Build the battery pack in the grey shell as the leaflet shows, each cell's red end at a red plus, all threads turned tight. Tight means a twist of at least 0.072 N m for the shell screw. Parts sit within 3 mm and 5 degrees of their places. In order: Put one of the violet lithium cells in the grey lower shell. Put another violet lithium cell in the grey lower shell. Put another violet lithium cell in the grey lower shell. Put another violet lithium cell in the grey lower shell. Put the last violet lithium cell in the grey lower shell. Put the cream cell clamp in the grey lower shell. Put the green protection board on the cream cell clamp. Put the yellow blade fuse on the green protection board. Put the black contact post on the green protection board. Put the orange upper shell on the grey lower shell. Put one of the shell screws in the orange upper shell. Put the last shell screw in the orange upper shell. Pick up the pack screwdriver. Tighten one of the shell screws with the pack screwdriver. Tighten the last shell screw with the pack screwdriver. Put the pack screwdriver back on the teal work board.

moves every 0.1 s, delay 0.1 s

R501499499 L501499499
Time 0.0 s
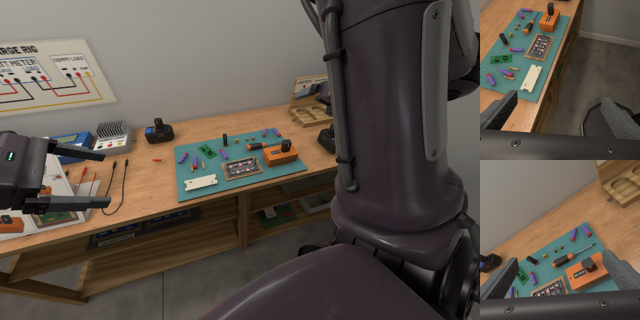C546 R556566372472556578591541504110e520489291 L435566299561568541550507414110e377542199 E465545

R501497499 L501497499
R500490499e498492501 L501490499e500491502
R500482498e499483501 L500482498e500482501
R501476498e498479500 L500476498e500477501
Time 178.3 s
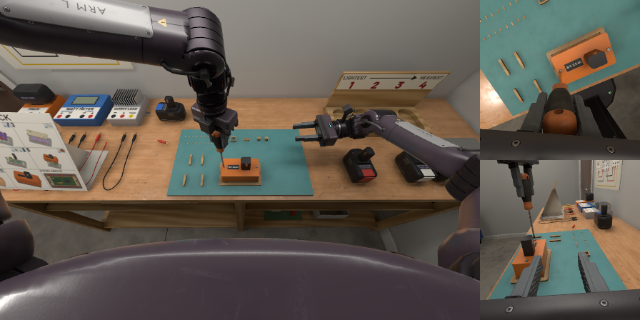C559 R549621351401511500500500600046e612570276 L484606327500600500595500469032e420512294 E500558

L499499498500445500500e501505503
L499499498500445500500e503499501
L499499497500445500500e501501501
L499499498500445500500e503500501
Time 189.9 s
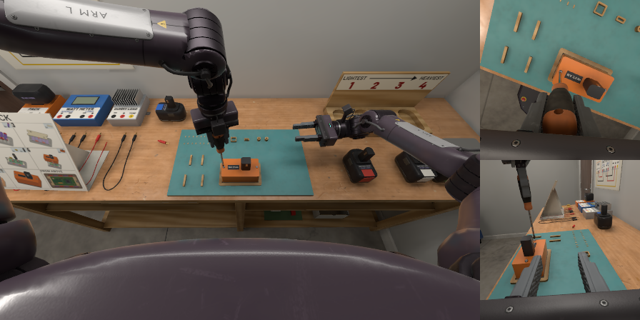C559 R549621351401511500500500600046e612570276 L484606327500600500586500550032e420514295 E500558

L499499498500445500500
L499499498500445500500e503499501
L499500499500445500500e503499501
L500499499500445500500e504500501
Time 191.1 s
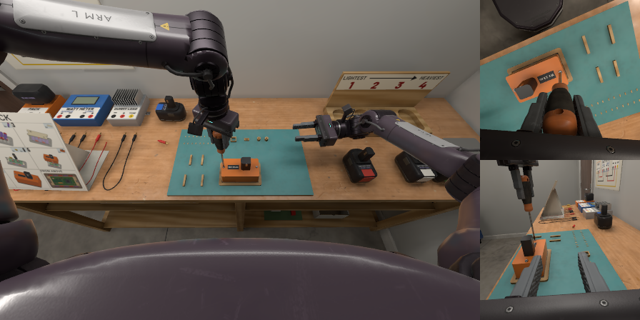C559 R549621351401511500500500600046e612570276 L484607327500600500409500542032e420516296 E500558

L499501498500526500500
L499501498500544500500
L499501498500552500500e507490497
L498501498500553500500
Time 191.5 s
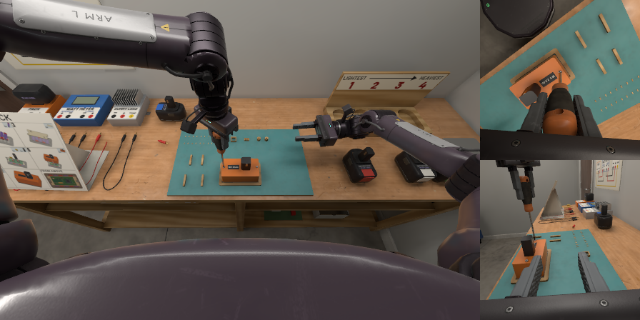C559 R549621351401511500500500600046e612570276 L484607327500600500436500577032e421513295 E500558

L498501498500553500500
L498501498500553500500
L498501498500554500500
L498501498500554500500
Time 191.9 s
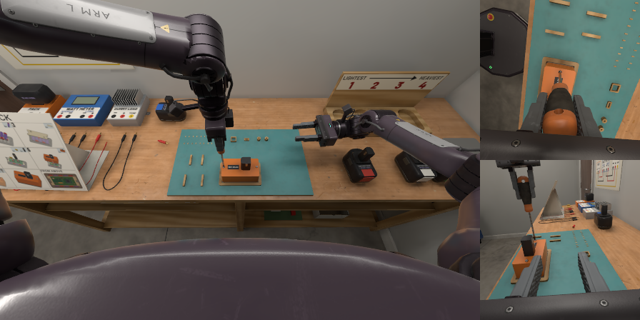C559 R549621351401511500500500600046e612570276 L484607327500600500510500599032e422509293 E500558

L498501498500553500500e510490497
L498501498500553500500
L499501498500553500500
L499501498500553501500e513489495
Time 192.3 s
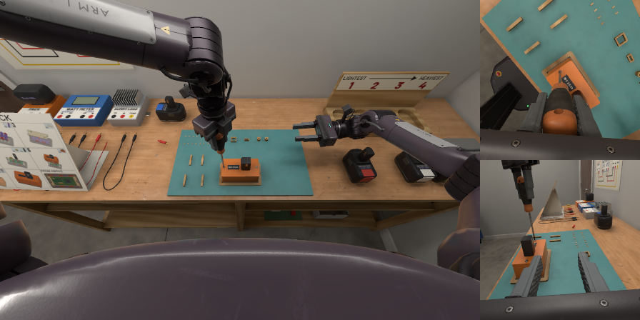C559 R549622351401511500500500600046e612570276 L484607327501600500579499562032e425504291 E500558

L498501499500553500500
L498501499500552500500e506497499
L498501499500552500500
L498501499500553500500e503502503
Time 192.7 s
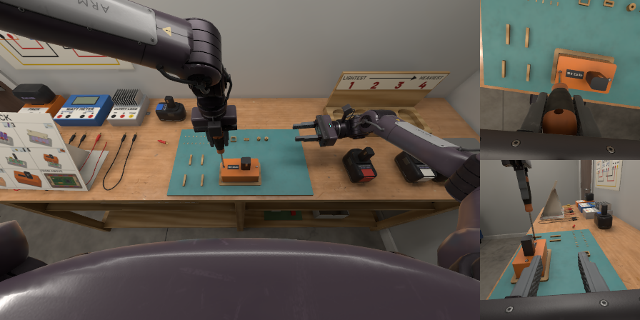C559 R549621351401511500500500600046e612570276 L484607327500600500599500488032e427501289 E500558

L498501499500553500500e501505504
L499501499500553500500e503503503
L499501499500552500500e503502502
L499501499500553500500e504501502
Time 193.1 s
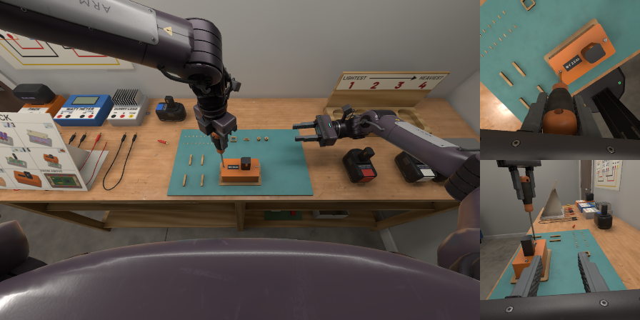C559 R549621351401511500500500600046e612570276 L484607327500600500560499420032e427501289 E500558

L499501499500553500500e504500501
L499501499501552500500e501503503
L499501498501552500500
L499501499500549500500e502503503
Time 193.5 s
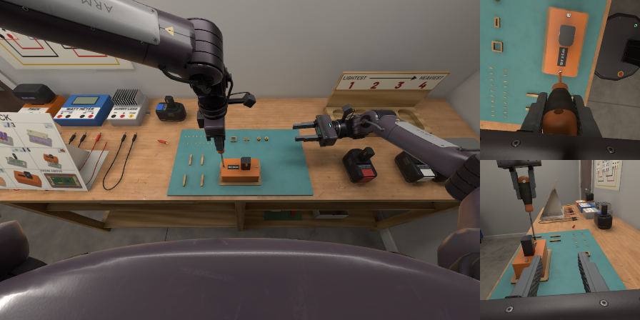C559 R549621351401511500500500600046e612570276 L484607328500600500486500401032e428501289 E500558

L499501499500531500500
hold
L499501499500502500500
hold
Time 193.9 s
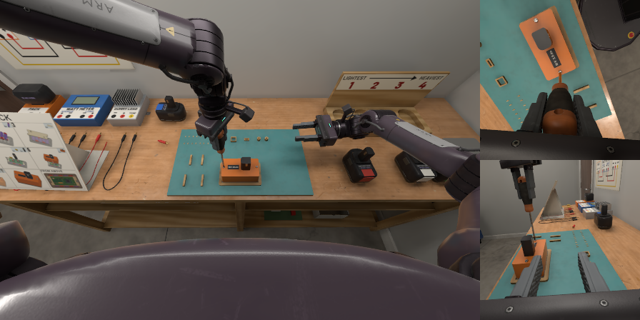C559 R549621351401511500500500600046e612570276 L484607328500600500451500413032e428501289 E500558

hold
L498498498500495499500
L498495498500488499500
L498495499500471500500
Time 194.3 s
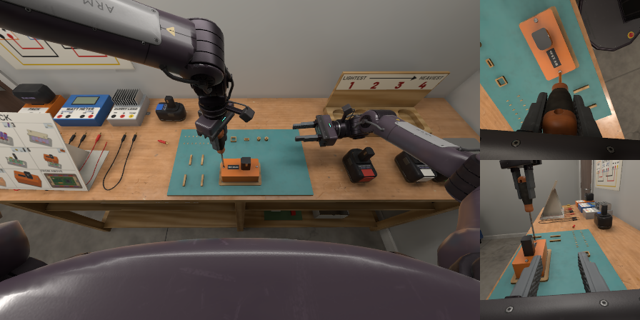C559 R549621351401511500500500600046e612570276 L484607327500600500455500411032e427502289 E500558

L499497499500454500500
L499499498500446500500
L498499498500445501500
L498499499500445500500
